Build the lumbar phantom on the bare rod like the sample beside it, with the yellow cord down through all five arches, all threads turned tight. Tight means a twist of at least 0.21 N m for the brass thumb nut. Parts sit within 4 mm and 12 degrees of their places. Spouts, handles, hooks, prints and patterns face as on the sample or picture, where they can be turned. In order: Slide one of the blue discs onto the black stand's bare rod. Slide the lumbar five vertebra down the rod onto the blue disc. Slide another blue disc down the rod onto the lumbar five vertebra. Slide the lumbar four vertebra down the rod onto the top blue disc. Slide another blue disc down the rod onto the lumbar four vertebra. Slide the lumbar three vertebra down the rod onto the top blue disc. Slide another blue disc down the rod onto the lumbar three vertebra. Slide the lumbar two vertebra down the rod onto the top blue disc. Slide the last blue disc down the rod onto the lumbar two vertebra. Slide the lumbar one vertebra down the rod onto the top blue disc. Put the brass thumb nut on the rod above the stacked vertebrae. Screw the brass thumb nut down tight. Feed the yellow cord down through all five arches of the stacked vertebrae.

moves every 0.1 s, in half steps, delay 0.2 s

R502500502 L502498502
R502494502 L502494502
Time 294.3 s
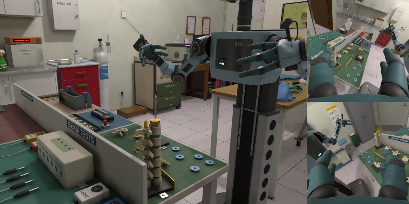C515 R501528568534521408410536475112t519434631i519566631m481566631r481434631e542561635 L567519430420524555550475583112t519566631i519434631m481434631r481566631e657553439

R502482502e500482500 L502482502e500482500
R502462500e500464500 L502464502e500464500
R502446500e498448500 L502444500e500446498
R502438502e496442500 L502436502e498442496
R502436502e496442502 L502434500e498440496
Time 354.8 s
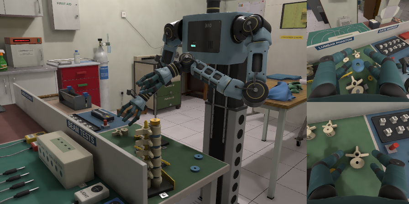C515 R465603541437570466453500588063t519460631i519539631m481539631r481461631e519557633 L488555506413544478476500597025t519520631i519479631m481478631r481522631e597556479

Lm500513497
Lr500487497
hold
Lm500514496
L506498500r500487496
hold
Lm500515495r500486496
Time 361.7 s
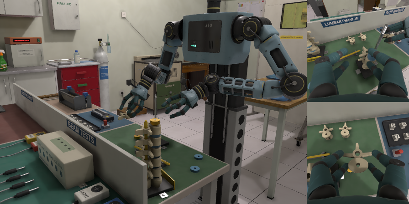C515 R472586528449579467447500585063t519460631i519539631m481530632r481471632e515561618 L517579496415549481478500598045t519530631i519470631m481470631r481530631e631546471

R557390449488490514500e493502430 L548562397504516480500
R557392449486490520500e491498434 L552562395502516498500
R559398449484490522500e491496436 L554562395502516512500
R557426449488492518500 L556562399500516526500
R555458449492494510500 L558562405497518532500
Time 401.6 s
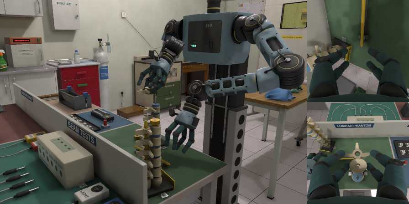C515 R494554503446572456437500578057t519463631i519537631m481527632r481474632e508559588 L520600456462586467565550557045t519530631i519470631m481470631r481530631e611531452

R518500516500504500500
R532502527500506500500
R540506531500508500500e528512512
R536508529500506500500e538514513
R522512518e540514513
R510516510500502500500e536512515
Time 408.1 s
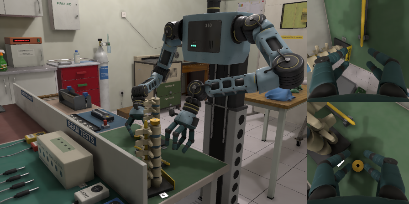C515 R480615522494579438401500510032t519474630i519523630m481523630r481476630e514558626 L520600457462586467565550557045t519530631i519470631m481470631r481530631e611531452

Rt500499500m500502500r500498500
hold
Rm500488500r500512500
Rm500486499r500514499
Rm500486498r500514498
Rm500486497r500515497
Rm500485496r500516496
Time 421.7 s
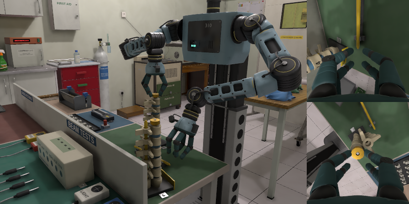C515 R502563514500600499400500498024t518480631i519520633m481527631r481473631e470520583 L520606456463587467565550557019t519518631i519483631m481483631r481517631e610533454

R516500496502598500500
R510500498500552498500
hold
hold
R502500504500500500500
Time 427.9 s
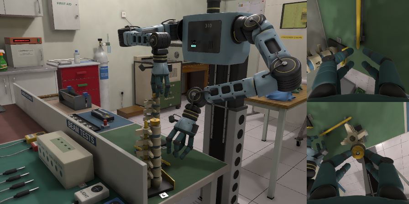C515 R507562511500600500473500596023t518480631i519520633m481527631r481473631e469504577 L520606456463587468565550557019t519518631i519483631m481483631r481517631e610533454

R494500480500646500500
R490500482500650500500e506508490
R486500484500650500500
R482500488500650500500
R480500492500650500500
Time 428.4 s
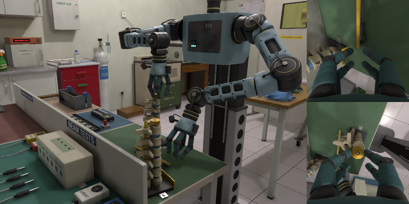C515 R506562506500600500564500577023t518480631i519520633m481527631r481473631e470507574 L520606456462587467565550557019t519518631i519483631m481483631r481517631e610533454

R478500498500650500500
R478500504500650500500e496508512
R478500510500650500500t501500500
R480500514500650502500t501500501
R482500518500650502500t502501501
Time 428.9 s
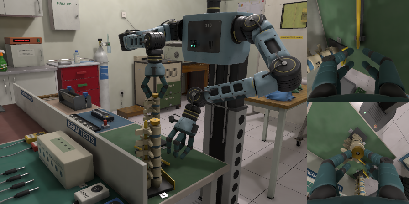C515 R501563505501600500597499478023t518480631i519520633m481527631r481473631e470509575 L520607456463587468565550557019t519518631i519483631m481483631r481517631e610533454

R484500522500650500500t502504500
R488500526500650500500t501507499
R494500530500650500500t500510498
R500500530500650500500e496514522
R506500528500650500500
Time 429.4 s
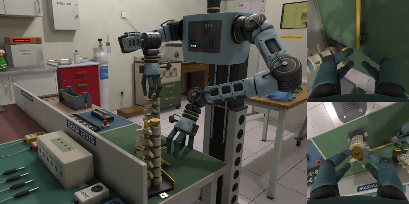C515 R498563508501600500524499403024t520478632i519518633m481527631r481473631e469512579 L520607456463587468565550557019t519518631i519483631m481483631r481517631e610533454

R512500524500650498500
R516500522502650498500
R520500518502650498500
R524500514502650500500e508522500
R526500508500650500500t499501498e510522494
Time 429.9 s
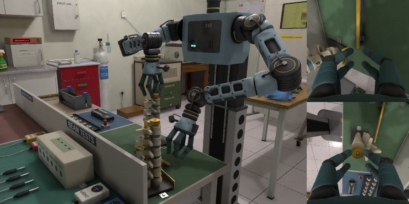C515 R499563513501600499425500434024t519480632i519520633m481527631r481473631e469516583 L520606456463587467565550557019t519518631i519483631m481483631r481517631e610533454

R526500504500650500500t498501497e512524490
R526500498500650500500t498502496e516528486
R524500494500642498500t499505496e518528484
R520500494500600498500t500507497
R512500498500554500500t501509499
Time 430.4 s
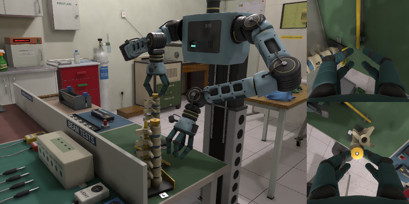C515 R504563514500600500407500537024t517478630i519518633m481527631r481473631e471521582 L520606456463587467566550557019t519518631i519483631m481483631r481517631e610533454

hold
hold
hold
R502500502
Rt500504499i500493498
Rt500499500i500499500
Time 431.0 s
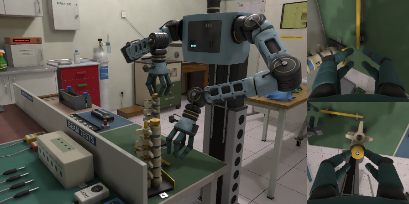C515 R505563513500600500425500566024t518479630i519519633m481527631r481473631e473524580 L520606456463587467565550557019t519518631i519483631m481483631r481517631e610533454

R498500504500472498500t500498500i500502500m500502500r500498500
R492500508500426500500t500496500i500504500m500504500r500496500
R484500510500382500500m500501500r500499500
R478500508498360500500m500498500r500501500
R476498504500352500500
R476500500500350500500t500499500i500507498e486468506
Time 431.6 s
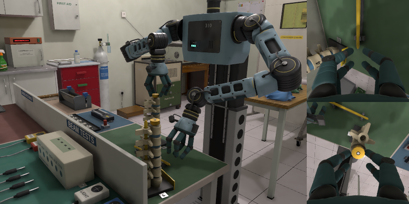C515 R504563514500600500407500537031t518476631i519523633m481529631r481471631e472522581 L520606456463587467565550557019t519518631i519483631m481483631r481517631e610533454

R478498494500350500500t500499500i500505498e488468500
R482500490500350500500t500499500i500503498e490470498
R486498484498350500500i500500499
R488498482498350500500i500499500
R494498480498348500500i500499500
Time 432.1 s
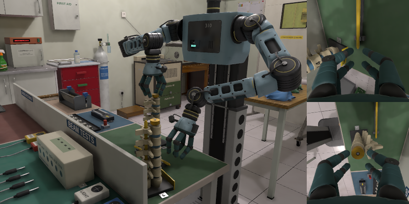C515 R499563513500600500424500435038t518474631i519528632m481526631r481473631e469516583 L520606456463587467565550557019t519518631i519483631m481483631r481517631e610533454

R498500480500348500500
R504500478498350502500
R508500480498350502500e504480476
R514498482498350502500e504478476
R516498486500350500500
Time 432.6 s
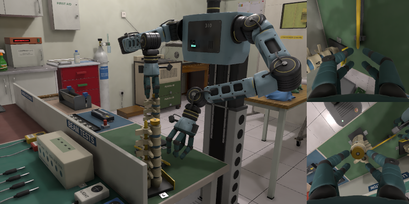C515 R498563508501600500524500403037t518474631i519527631m481526631r481473631e469513579 L520606456463587467565550557019t519518631i519483631m481483631r481517631e610533454

R520498490500350500500
R522500494500350500500
R526500500498350500500
R526498504498350500500e502486490
R524498510498350500500e500484494
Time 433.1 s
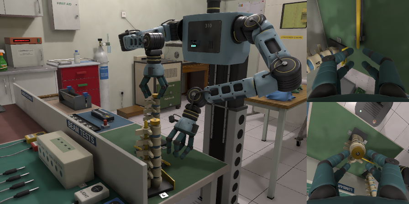C515 R501563505501600500597500477037t518474631i519527631m481526631r481473631e470509575 L520606456463587467565550557019t519518631i519483631m481483631r481517631e610533454

R520498514500350502500e498484498
R518500520500350502500e496488504
R514500522500350500500e494488508
R510500526500350500500
R504500526500350500500
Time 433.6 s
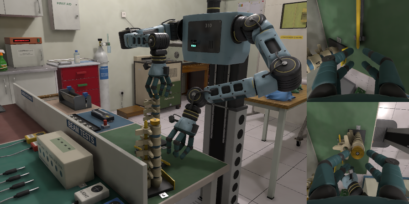C515 R506563506500600500565500576037t518474631i519527631m481526631r481473631e470506574 L520606456463587468565550557019t519518631i519483631m481483631r481517631e610533454

R502500522498376500500
R500498514498422500500
hold
R500498504
hold
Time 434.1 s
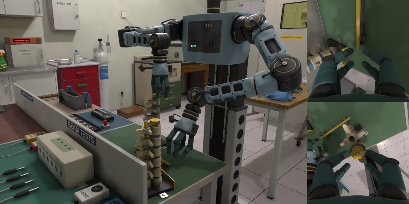C515 R507563511500600499475501597037t518474631i519527631m481526631r481473631e468505577 L520606456463587467565550557019t519518631i519483631m481483631r481517631e610533454

hold
Rt500506500i500488500
hold
Ri500489500
Rt500503501i500490499
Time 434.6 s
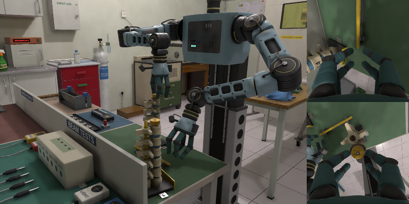C515 R507563511500600499471501596030t518477631i519523632m481526631r481473631e468505577 L520606456463587467565550557019t519518631i519483631m481483631r481517631e610533454

Rt501504500i500486497
Rt501506500
Rt501508499
Rt501509498
Rt500510497
Rt500511496
hold
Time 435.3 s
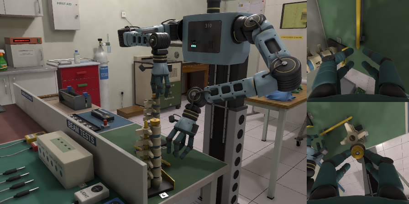C515 R507563511500600499471501596024t519479632i519519633m481526631r481473631e468505577 L520606456463587467565550557019t519518631i519483631m481483631r481517631e610533454

hold
R500500494502548500500
R500500486502598500500
R498502480500636500500e508508484
R494502480500648500500e508504484
R488500482500650500500e506508490
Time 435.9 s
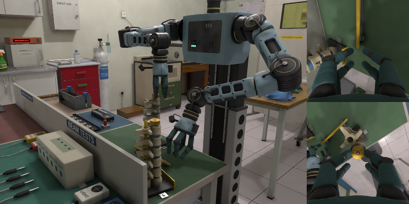C515 R507563509500600500503500600023t519481631i519520633m481526631r481473631e469505576 L520606456462587467565550557019t519518631i519483631m481483631r481517631e610533454

R484500486500650500500e506512492
R482500490500650500500e504512496
R480500494498650500500
R478500500500650500500
R478500504500652500500
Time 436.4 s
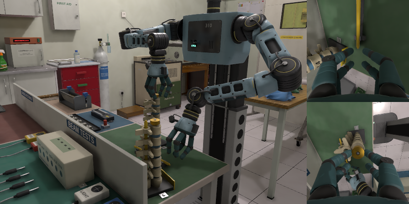C515 R504563505500600501590499543023t519481631i519520633m481526631r481473631e470507574 L520607456462587468565550557019t519518631i519483631m481483631r481517631e610533454

R478502510500652502500
R480500514500650502500
R484500520500650502500e494512520
R488500522500650500500e494512522
R492500526500650500500e494512522
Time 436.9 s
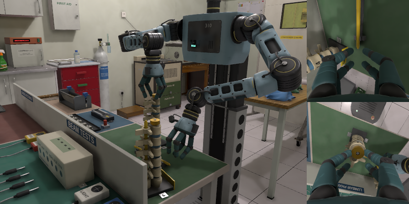C515 R499563506500600500579500439023t519481631i519520633m481526631r481473631e470510576 L520606456463587468565550557019t519518631i519483631m481483631r481517631e610533454

R496500526500650500500e496516522
R502502528500650500500e498518520
R508500526500650500500
R512502524500650500500
R516500522500650500500
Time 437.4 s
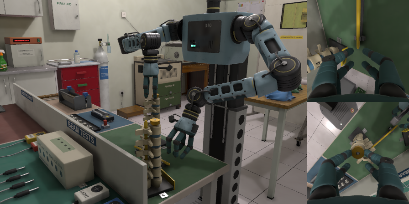C515 R497563510500600500482500402023t519481631i519520633m481526631r481473631e469513581 L520606456463587467565550557019t519518631i519483631m481483631r481517631e610533454

R520500518500650500500
R524500512500650500500e508524500
R524502508502652500500e510522494
R526500502500652498500
R524500496500652498500
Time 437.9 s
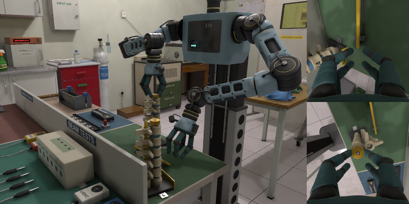C515 R501563514500600500404500471023t519481631i519520633m481526631r481473631e470518583 L520606456463587467565550557019t519518631i519483631m481483631r481517631e610533454

R522502494500642500500
R514500494500602500500
hold
R502500500500518500500
hold
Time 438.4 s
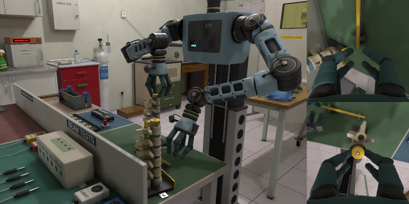C515 R505563513500600500422500563023t519481631i519520633m481526631r481473631e473524581 L520606456462587468565550557019t519518631i519483631m481483631r481517631e610533454

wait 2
Rt499500500i500493498 L500500500
Rt500499500i500499500 L498504500
Rt500498500i500502500m500502500r500498500 L498506500
Rt501497500i500505500m500505500r500495500 L498508498
Rt500494500i500510499r500496500 L498508498
